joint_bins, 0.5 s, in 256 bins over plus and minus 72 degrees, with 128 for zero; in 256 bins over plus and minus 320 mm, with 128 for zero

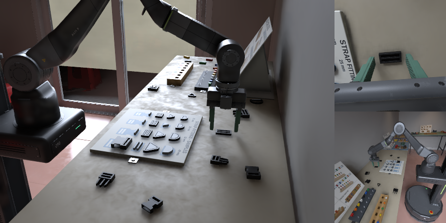R joints -10 56 60 0 63 97, 693 42 24, 0 0 -100, 100 5 0, 63. Torso joints 395. Base. Camera 737 -823 457, -23 88 -41, 97 25 0

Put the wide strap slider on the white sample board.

128 129 128 128 127 127 83 128 128 128 128
